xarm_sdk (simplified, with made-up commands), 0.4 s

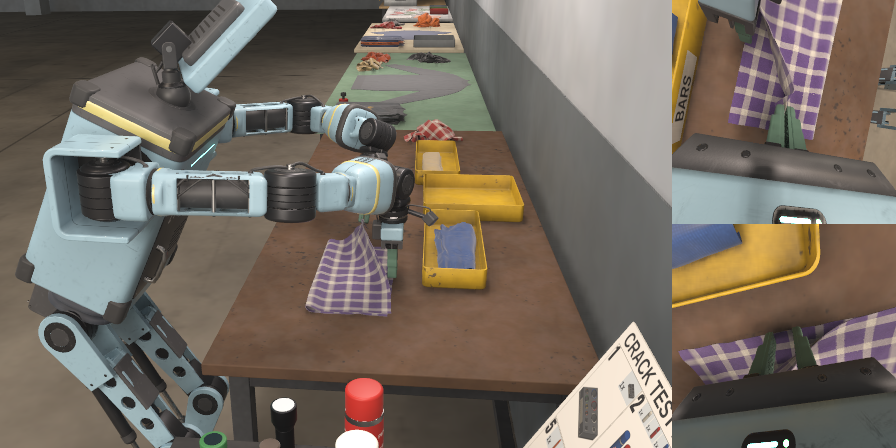R 572 35 23, 0 0 -100, 0 -100 0, 25. L 496 171 92, -12 -47 -87, -99 0 13, 2. Base. Camera 633 -1402 701, -12 92 -37, 99 12 -1
right.set_servo_cartesian([572.1, 34.6, 23.0, -179.8, -0.2, 0.3])
right.set_gripper_position(193)
left.set_servo_cartesian([495.5, 170.6, 91.9, 171.5, -27.9, -86.1])
left.set_gripper_position(17)
base.move(0.0, 0.0, 0.0)

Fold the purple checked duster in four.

right.set_servo_cartesian([571.3, 33.6, 17.0, -180.3, 0.2, -0.3])
left.set_servo_cartesian([495.6, 170.6, 91.7, 171.5, -27.9, -86.1])
left.set_gripper_position(0)
base.move(0.1, 0.0, 0.0)
